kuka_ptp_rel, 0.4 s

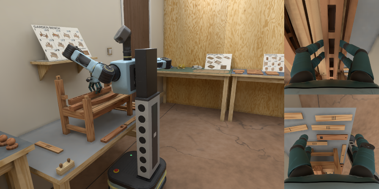R joints 91 130 -80 134 -83 98 5, 218 -470 291, 0 0 -100, -100 0 0, 112, tips 19 -66 131, 19 66 131, -19 66 131, -19 -66 131. L joints 124 15 -118 109 -62 65 79, 379 12 265, -1 1 -100, 100 -1 -1, 29, tips 18 23 129, 19 -23 131, -19 -22 131, -19 23 130. Torso joints 596. Base. Camera -665 1145 648, 45 -85 -27, -89 -46 -3

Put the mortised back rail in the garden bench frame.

R: PTP_REL {A1 -0.02, A2 -0.06, A3 -0.01, A4 -0.05, A5 -0.01, A6 0.00, A7 0.01}
L: PTP_REL {A1 -0.22, A2 0.11, A3 0.11, A4 -0.11, A5 -0.18, A6 0.16, A7 -0.04}
L: GRIP(13.9)
